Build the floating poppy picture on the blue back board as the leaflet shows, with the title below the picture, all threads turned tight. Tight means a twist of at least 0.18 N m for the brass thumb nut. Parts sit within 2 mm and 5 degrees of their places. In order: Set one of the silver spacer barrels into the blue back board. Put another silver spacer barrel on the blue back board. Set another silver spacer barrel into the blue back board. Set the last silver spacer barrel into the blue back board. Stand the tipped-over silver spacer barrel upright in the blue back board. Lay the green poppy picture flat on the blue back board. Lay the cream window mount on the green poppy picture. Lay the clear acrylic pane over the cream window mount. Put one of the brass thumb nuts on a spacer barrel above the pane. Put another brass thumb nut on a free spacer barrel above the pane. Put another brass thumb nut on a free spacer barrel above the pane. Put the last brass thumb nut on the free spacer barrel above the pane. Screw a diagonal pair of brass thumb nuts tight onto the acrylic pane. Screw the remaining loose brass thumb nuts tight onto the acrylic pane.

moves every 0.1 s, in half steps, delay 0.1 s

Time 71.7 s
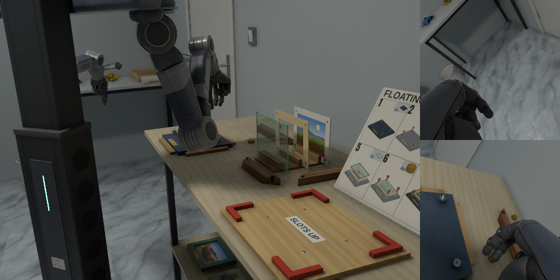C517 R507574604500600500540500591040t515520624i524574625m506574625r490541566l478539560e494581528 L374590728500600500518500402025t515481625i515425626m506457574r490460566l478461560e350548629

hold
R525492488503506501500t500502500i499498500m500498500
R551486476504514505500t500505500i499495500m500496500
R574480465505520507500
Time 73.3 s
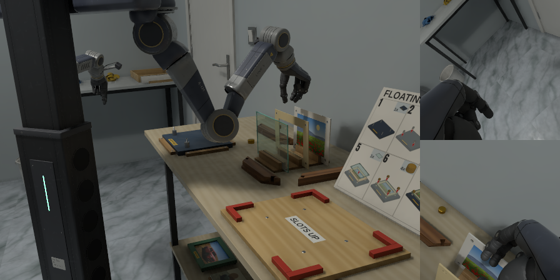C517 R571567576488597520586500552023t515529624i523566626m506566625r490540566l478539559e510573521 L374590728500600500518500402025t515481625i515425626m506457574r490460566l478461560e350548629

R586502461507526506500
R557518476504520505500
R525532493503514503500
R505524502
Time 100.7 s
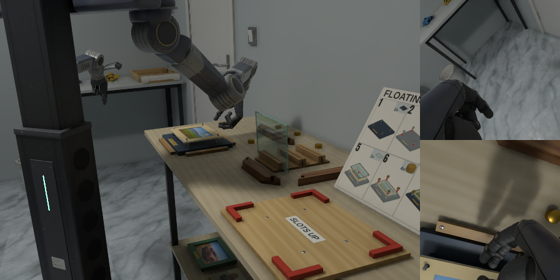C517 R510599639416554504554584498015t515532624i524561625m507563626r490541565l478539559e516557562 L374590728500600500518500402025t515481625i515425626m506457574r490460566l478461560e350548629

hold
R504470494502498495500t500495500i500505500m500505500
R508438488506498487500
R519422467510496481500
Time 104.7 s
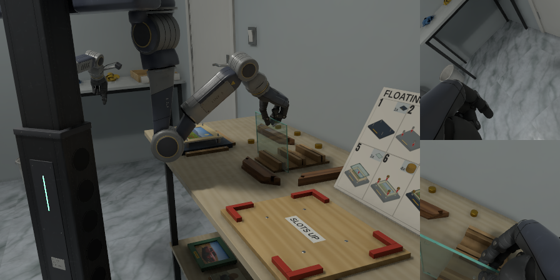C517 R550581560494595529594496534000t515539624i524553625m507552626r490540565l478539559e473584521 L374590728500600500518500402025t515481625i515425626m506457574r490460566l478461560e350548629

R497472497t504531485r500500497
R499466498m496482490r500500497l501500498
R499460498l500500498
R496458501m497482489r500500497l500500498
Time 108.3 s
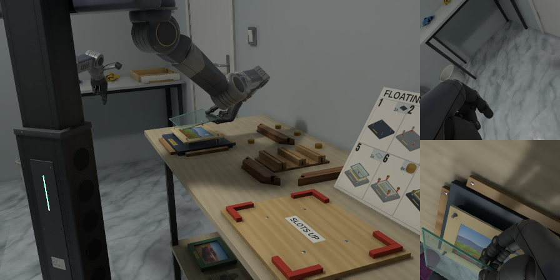C517 R500591635401513495512599511000t515540624i525553625m506551625r490543556l478542551e517556562 L374590728500600500518500402025t515481625i515425626m506457574r490460566l478461560e350548629

hold
R501500497
R501504497
R500510496503498501500i497490496
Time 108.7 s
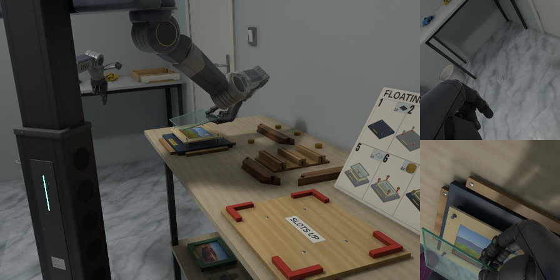C517 R500591635401513494513599510000t515540624i525553625m506551625r490543556l478542551e517556562 L374590728500600500518500402025t515481625i515425626m506457574r490460566l478461560e350548629

R500514496
R501516497502498499500
R499516498504498499500
R499514496
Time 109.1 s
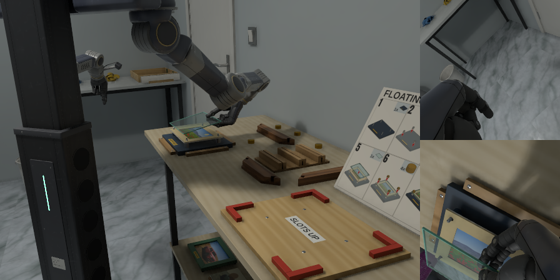C517 R500595635401514493513598512000t515540624i525553625m506551625r490543556l478542551e517556562 L374590728500600500518500402025t515481625i515425626m506457574r490460566l478461560e350548629

R499512496502498499500
hold
hold
R501498497
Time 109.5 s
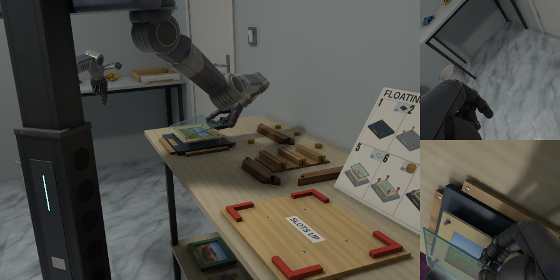C517 R500597635401514492513598514000t515540624i525553625m506551625r490543556l478542551e516557563 L374590728500600500518500402025t515481625i515425626m506457574r490460566l478461560e350548629

hold
hold
R499502496501502502500
R499508496503504503500
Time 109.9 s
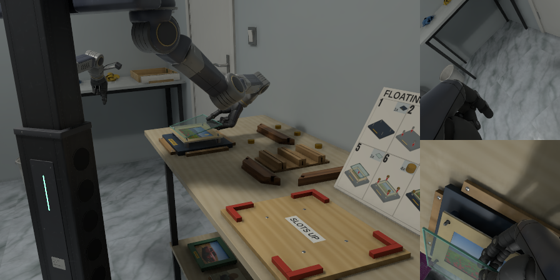C517 R500597635401514492513598514000t515540624i525553625m506551625r490543556l478542551e516557563 L374590728500600500518500402025t515481625i515425626m506457574r490460566l478461560e350548629

R499510496
R501510497
R501508497
R499506498
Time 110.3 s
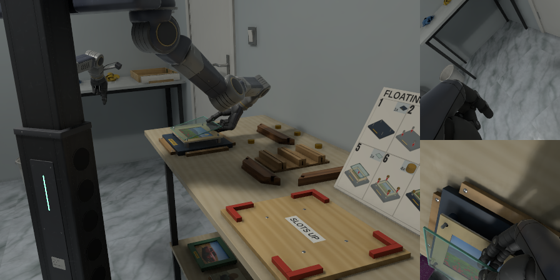C517 R501599635401513494512598515000t516540624i525553625m506551625r490543556l478542551e516558562 L374589728500600500518500402025t515481625i515425626m506457574r490460566l478461560e350548629

R499504496500500494500
R499502496499502487500t502531484i497490496m498483489
R499502496500504478500e507510478
R499502496501506470500
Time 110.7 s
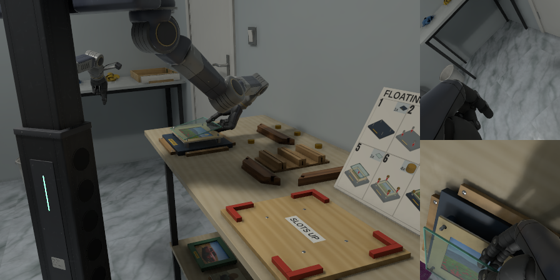C517 R500600635402520495519597515000t516540624i524553625m506550625r490543556l478542551e516558561 L374590728500600500518500402025t515481625i515425626m506457574r490460566l478461560e350548629

R498500494502506465500
R498500494501504470500
R499500496502502482500
Rt502529485m498480487
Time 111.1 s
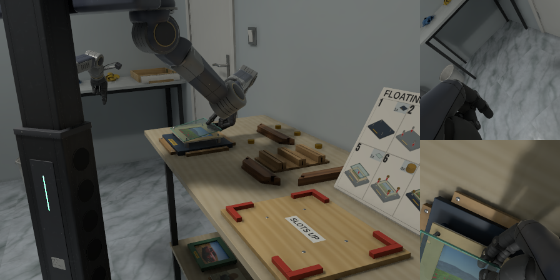C517 R500601635409542499541590515000t515541623i524554625m506552626r490543556l478542551e517561555 L374589728500600500518500402025t515481625i515425626m506457574r490460566l478461560e350548629

hold
hold
R501500497499500498500t501515494i498494498m499490494
R504498499t501500500i501500500m501500500
R504498499500502496500t500499500i500502500m500502500
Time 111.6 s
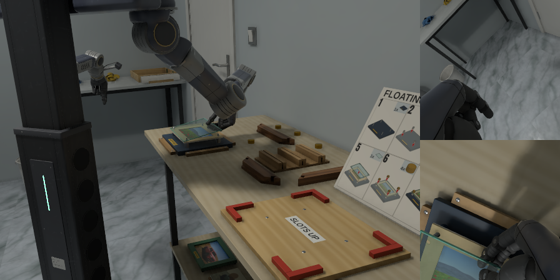C517 R501601635410543499543589515000t515541623i524554625m506552626r490543556l478542551e517562554 L374590728500600500518500402025t515481625i515425626m506457574r490460566l478461560e350548629

R506498500500502496500t500498500i500503500m500503500
R509500501500502494500t500497500i500504500m500504500
R511502502501500491500t500494500i500506500m500510500r500499502l500499501
R511502502502500493500t500493500m500512500r500496504l501498505
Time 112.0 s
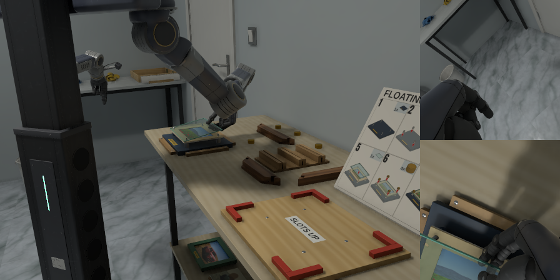C517 R502601636412547500546588514003t515537624i524557626m506553625r490543556l478542551e517561555 L374590728500600500518500402025t515481625i515425626m506457574r490460566l478461560e350548629

R509504501500500496500t500496500i499503500m500511499r500499505l500498503
R511504500r500499503l501498505
R511504502m500507501r500501505l500500503
R517502504m500508503
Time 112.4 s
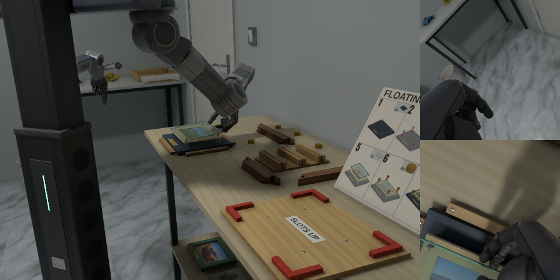C517 R504602636413550500550586515014t515532624i524562626m506560623r490541560l478540555e518560555 L374590728500600500518500402025t515481625i515425626m506457574r490460566l478461560e350548629

R517496506m500503502l500500502
R520482507502500499500m500497501r500500502
R522470507m500495500
R513476501r500499501l501500501
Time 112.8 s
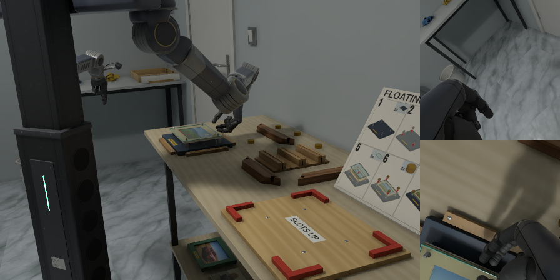C517 R508601638414550500550585515017t516532624i524562626m506567626r490541564l478540558e519558557 L374590728500600500518500402025t515481625i515425626m506457574r490460566l478461560e350548629

R504490499r500499501
Rm500499500l501500501
hold
R501496497t499495501i500505500m500505500
R507472497502496495500t499487501i500513500m500513500
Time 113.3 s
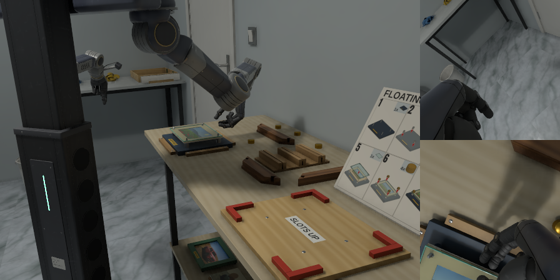C517 R510598639414550500550585515015t515532624i524562626m506562626r490540566l479539559e520557558 L374590728500600500518500402025t515481625i515425626m506457574r490460566l478461560e350548629

R519450493506490487500t500487500i500513500m500513500
R546460480511484479500e527476487
R573484468513478473500
R589500459513478473500
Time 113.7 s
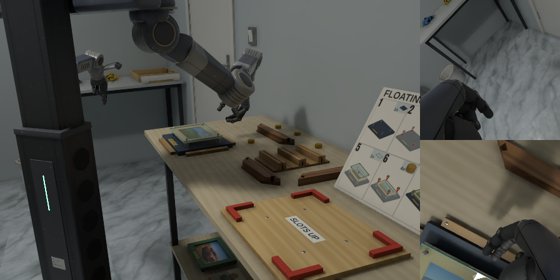C517 R518591636421561496558578525041t515519624i524575626m506575626r490540566l479539559e523554556 L374590728500600500518500402025t515481625i515425626m506457574r490460566l478461560e350548629

R590508457513478473500
R590512457513478472500
R589512457513478472500e518496459
R587510458513478472500e518496457
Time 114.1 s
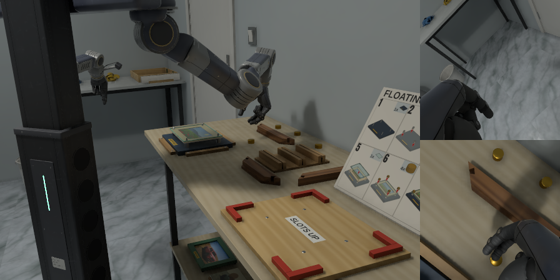C517 R539593627436577490567561542042t515518624i524575626m506576626r490540566l479539559e528553548 L374590728500600500518500402025t515481625i515425626m506457574r490460566l478461560e350548629

R587510458513478472500e514498458
R586512456513478472500
R584512457513478472500
R584512457513478472500
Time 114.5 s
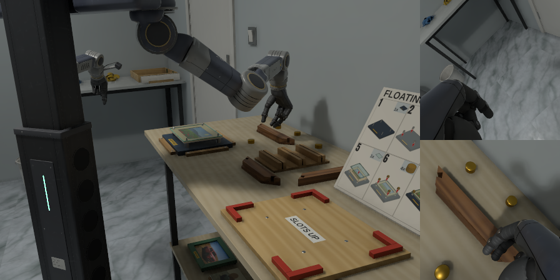C517 R559597617456589489569541559042t515518624i524575626m506576626r490540566l479539559e531553538 L374589728500600500518500402025t515481625i515425626m506457574r490460566l478461560e350548629

R586510456515478471500
R588512456515478471500e502502461
R588514456513478472500
R590512455513478472500
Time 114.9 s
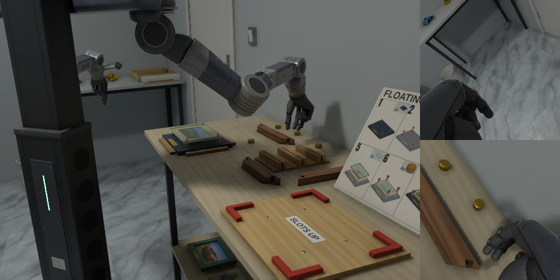C517 R579600608478597492565520574042t515518624i524575626m506576626r490540566l479539559e531554528 L374589728500600500518500402025t515481625i515425626m506457574r490460566l478461560e350548629

R584514457513478473500
R564522467510482477500
R540526476508488482500
R519516488505494490500
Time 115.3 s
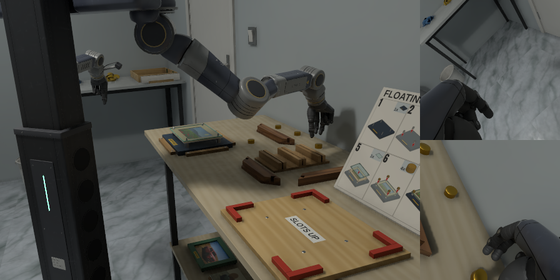C517 R596604600497600499555503583042t515518624i524575626m506576626r490540566l479539559e530555524 L374589728500600500518500402025t515481625i515425626m506457574r490460566l478461560e350548629

hold
hold
hold
hold
hold
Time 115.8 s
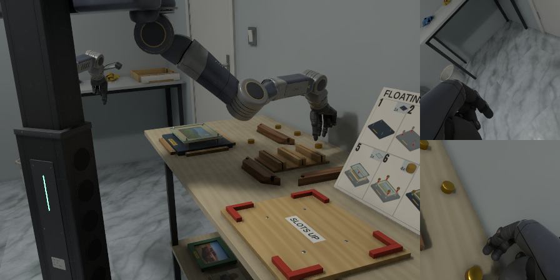C517 R598606599500600500554500584042t515518624i524575626m506576626r490540566l479539559e529556523 L374589728500600500518500402025t515481625i515425626m506457574r490460566l478461560e350548629

R496498500500498500500
hold
hold
hold
R499518496t500505501i500494500m500494500
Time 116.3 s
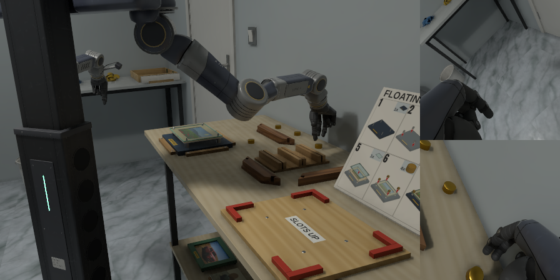C517 R597606600500600500553500585042t515518624i524575626m506576626r490540566l479539559e529556523 L374589728500600500518500402025t515481625i515425626m506457574r490460566l478461560e350548629

R499536496
R499536498t500505500
R499524498t500509498i500496499m500496499r500500499l500500499
R497514499t500501500i500499500m500499500r500500501l500499500
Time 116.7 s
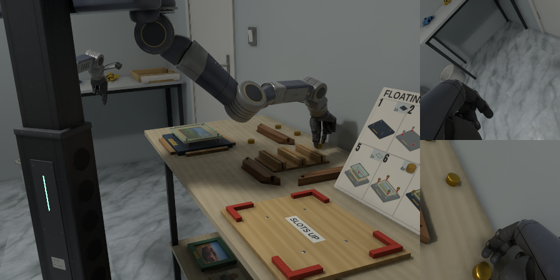C517 R598612599500600500553500585031t515523625i524570626m506570626r490540566l479539559e528557524 L374589728500600500518500402025t515481625i515425626m506457574r490460566l478461560e350548629

Rr500500501
Ri500501500r500500501l500500501
Rt500499500
Rt500505500i500495500m500495500
Rt500507500i500496500
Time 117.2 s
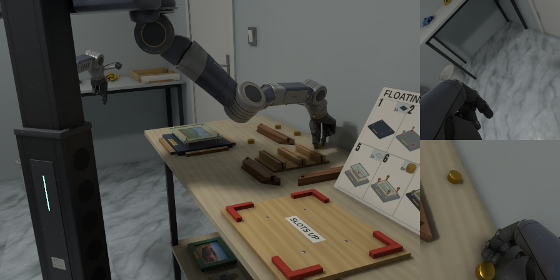C517 R597614599500600500553500585030t515524625i524569625m506569626r490540567l479539560e527558525 L374589728500600500518500402025t515481625i515425626m506457574r490460566l478461560e350548629

Ri500495500m500494500
Rt500506500i500495500m500494500
Rt500500499i500495500m500499499
Rt500503499i500499500m500498499
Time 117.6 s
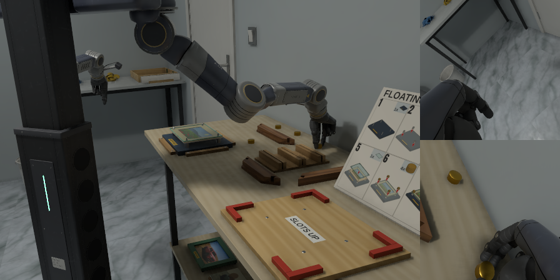C517 R597613599500600500553500585020t515529625i524563626m506564626r490540567l479539560e527558525 L374589728500600500518500402025t515481625i515425626m506457574r490460566l478461560e350548629

R499500498t500511497i499498499m500495498r500500499l500500499
Rt501519495i499495498m500492497r500500497l501500497
Rt502522493i498492497m500490496
Rm500489496r500500497
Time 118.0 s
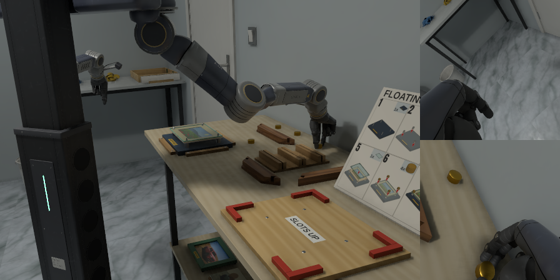C517 R598614599500600500553500585018t515530625i524563625m506564626r490540565l479539558e527558525 L374589728500600500518500402025t515481625i515425626m506457574r490460566l478461560e350548629

Rr500500497l501500497
Rr500500497
Rr500500497
Rt501519494i499491497r500500497l500500498
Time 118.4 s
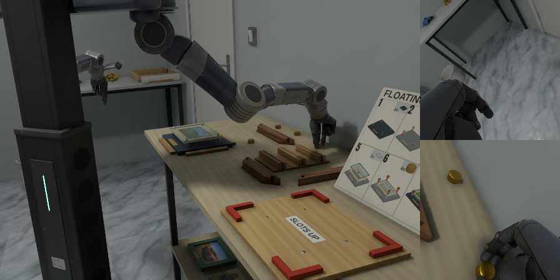C517 R598614599500600500553500585018t516531624i523563625m507564626r490540561l479539555e527558525 L374589728500600500518500402025t515481625i515425626m506457574r490460566l478461560e350548629

R497494499
R491472499500494500500r500501497l500500498e507490491
R481446501500488500500
R453432505500482500500
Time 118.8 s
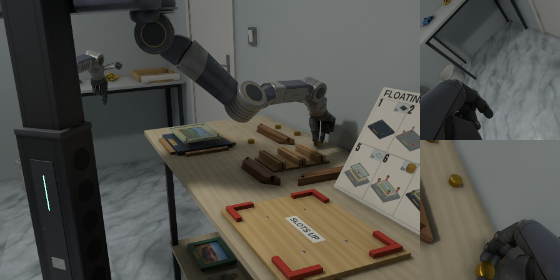C517 R596610599500600500551500586018t515531624i524563625m507564626r490540558l479539553e528557524 L374589728500600500518500402025t515481625i515425626m506457574r490460566l478461560e350548629

R424432510500476500500r499501499l500501499
R411436513500472500500
R406438512501472502500e495504481
R404442513501472502500r500501499l500501499e496502484
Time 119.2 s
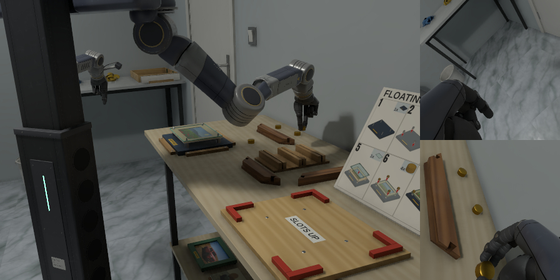C517 R580595602501600500534500594018t515531624i524563625m507564626r490541557l479540552e526559518 L374589728500600500518500402025t515481625i515425626m506457574r490460566l478461560e350548629

R402448514501472502500e496502491
R399458515499472503500e494504496
R394466515499472503500t502519494m499489495r500502499l500501500e494506500
R392476516500472500500e493510503
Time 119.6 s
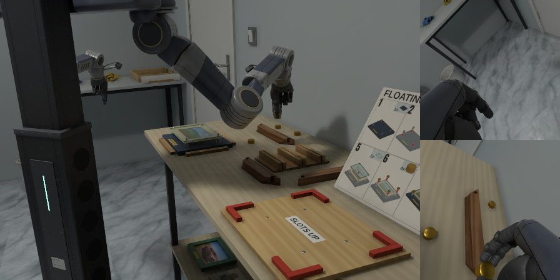C517 R559585606500600500514500599018t515531624i524563625m507564626r490542556l478541551e525560515 L374589728500600500518500402025t515481625i515425626m506457574r490460566l478461560e350548629

R392484516500472500500e491512505
R391492516501472502500e489512511
R391496516501474502500e490512512
R392500516501474502500
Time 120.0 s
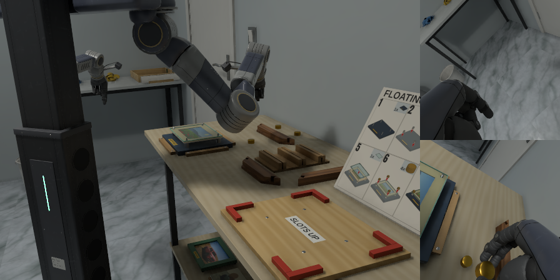C517 R535582610500600500493500600018t516531625i524562625m506564625r490543556l478542551e522562515 L374589728500600500518500402025t515481625i515425626m506457574r490460566l478461560e350548629

R394508513498472501500
R400524513498470501500
R416540511501472502500
R447550507501478502500
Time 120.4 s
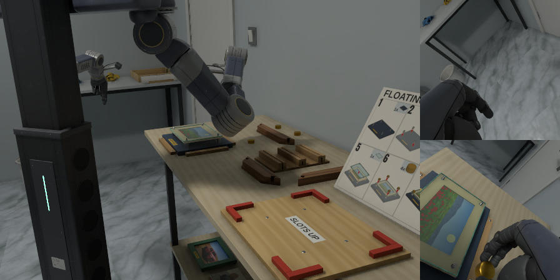C517 R513586613500600499471501596018t516531625i524562625m506564625r490544556l478542551e519566519 L374590728500600500518500402025t515481625i515425626m506457574r490460566l478461560e350548629

R479550502500486500500e483512496
R495534498502492499500e492504495
R501514497
hold
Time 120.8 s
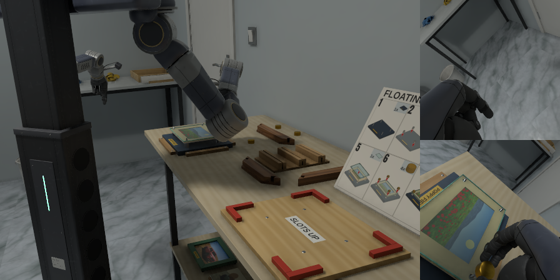C517 R508595614500600500462500593018t516531625i524562625m506564625r490544556l478542551e515569519 L374589728500600500518500402025t515481625i515425626m506457574r490460566l478461560e350548629

hold
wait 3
R500498496
hold
hold
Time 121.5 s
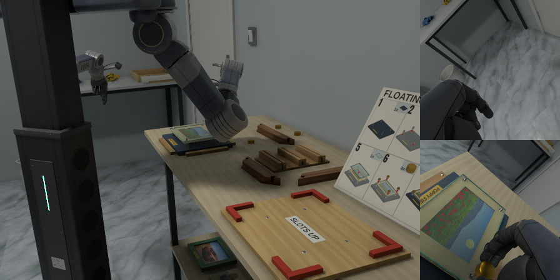C517 R508595614500600500462500593018t516531625i524562625m506564625r490544556l478542551e515569518 L374590728500600500518500402025t515481625i515425626m506457574r490460566l478461560e350548629

hold
R499510496
R498518494
R500520496
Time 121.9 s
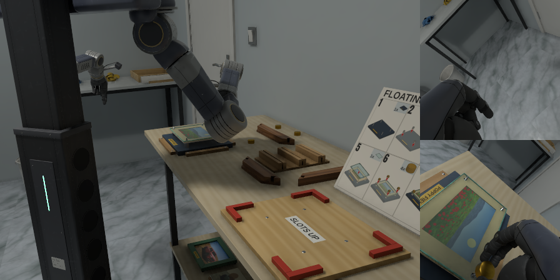C517 R508597614500600500462500593018t516531625i524562625m506564625r490544556l478542551e514570518 L374590728500600500518500402025t515481625i515425626m506457574r490460566l478461560e350548629

R501518497
R499516498
R499512498
R501506497
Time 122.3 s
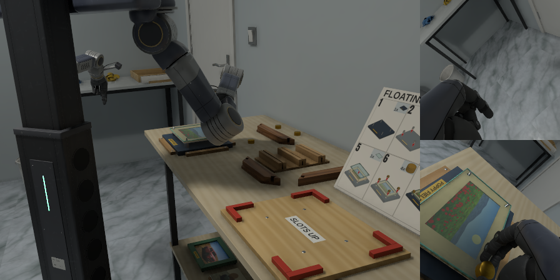C517 R508601614500600500462500593018t516531625i524562625m506564625r490544556l478542551e512571517 L374590728500600500518500402025t515481625i515425626m506457574r490460566l478461560e350548629

R501504497500508500500
R499502496498546501500
R499500496498588501500
R497500499500606500500
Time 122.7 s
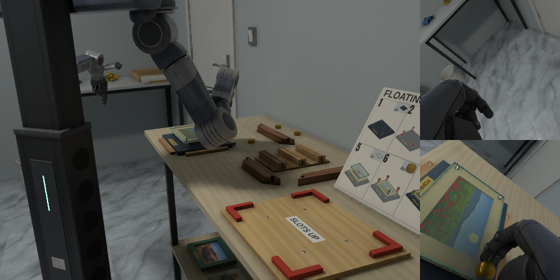C517 R508601614500600499485501599018t515531624i524563625m506564625r490544556l478542551e507574516 L374590728500600500518500402025t515481625i515425626m506457574r490460566l478461560e350548629

R498498501502608499500
R500498500500606500500
R499500498499602498500e495506543
R501500497499602498500
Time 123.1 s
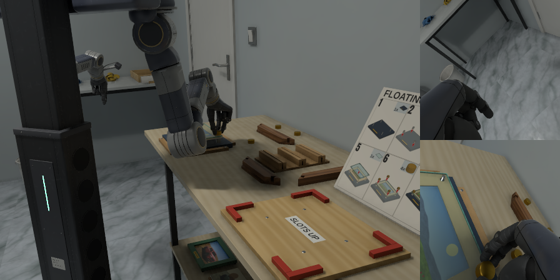C517 R508601614499600500561501579018t515531624i524563625m506564625r490544556l478542551e487582521 L374590728500600500518500402025t515481625i515425626m506457574r490460566l478461560e350548629

R502500499500602500500
R502498499500574500500
R501498497501532497500
R501498497
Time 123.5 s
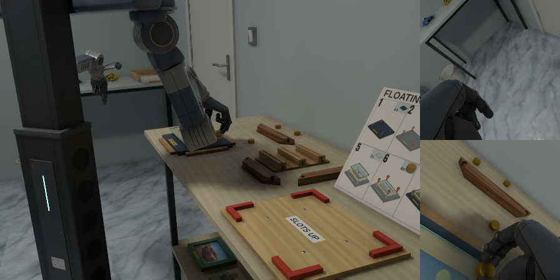C517 R508601614500600500595500530018t515531625i524562625m506564625r490544556l478542551e494580533 L374590728500600500518500402025t515481625i515425626m506457574r490460566l478461560e350548629

R501498497500500500500
hold
Rt501517495i499493498m500490497
R501496497t500508498i499497499m500496499
R501494497t500499500i500501500m500501500
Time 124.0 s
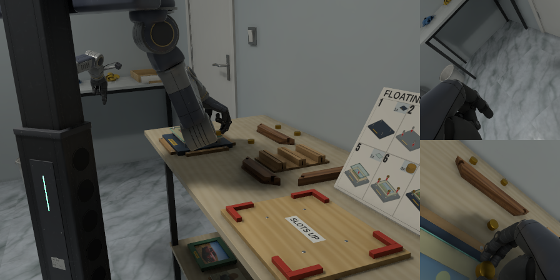C517 R508601614500600500596500529018t515531625i524562625m506564625r490544556l478542551e495580534 L374590728500600500518500402025t515481625i515425626m506457574r490460566l478461560e350548629

R501484497t500498500i500502500m500502500
R501472497t500497500i500503500m500503500
R506466500500496500500t500497500i500504500m500504500e525486516
R517464504500492500500t500491499i500510500m500509499r500499502l500499501
